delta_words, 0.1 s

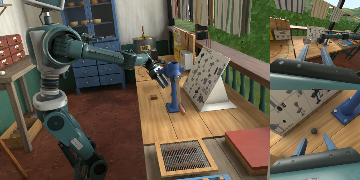R 134 485 1440, 51 82 -25, -42 -2 -91, 55. L -287 206 1787, 87 15 -46, -47 0 -88, 43. Base. Camera 560, -4 33 94, 99 11 0

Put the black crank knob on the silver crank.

R right 21 down 6 near 7 tipaway 1 cw 2 tipright 3 L right 0
